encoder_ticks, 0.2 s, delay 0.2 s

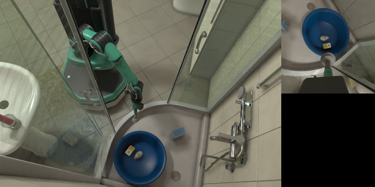R joints -56 33 20 83 -39 34 33, 449 402 474, 44 2 -90, 73 -59 35, 40. Torso joints 286. Camera 851 455 1834, -40 -3 -92, -12 99 2
1413,2425,2276,2993,1601,2433,2422,40,286

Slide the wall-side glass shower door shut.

1414,2440,2280,2989,1588,2421,2437,40,329
